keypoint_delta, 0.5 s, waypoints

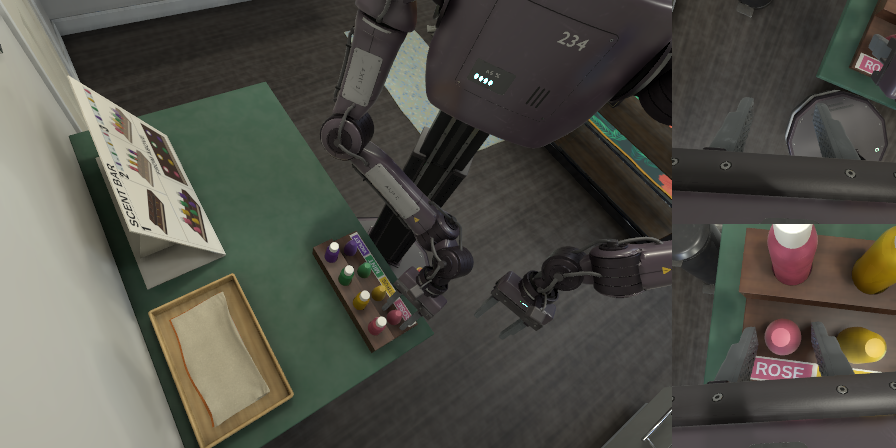R 282 876 245, -36 88 -32, -67 0 74, 50. L 465 768 207, -23 94 -25, -74 0 67, 56. Base. Camera 909, 13 87 48, 99 -15 0

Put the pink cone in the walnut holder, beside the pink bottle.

R533418529501500500501501500 L500500500468500529533500470 B500500500
